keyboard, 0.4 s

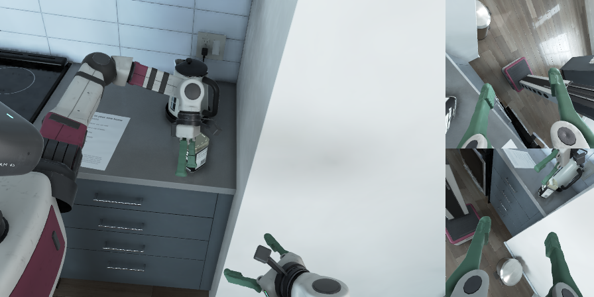R 147 659 366, -43 61 67, 73 -20 65, 100. L -5 721 661, 4 82 -57, -23 -54 -81, 100. Camera 1807, 9 69 72, 99 -13 0

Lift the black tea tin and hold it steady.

R> a3 r3 w1 i7 e7 j11 L> a56 f53 w52 k10 e3 l5
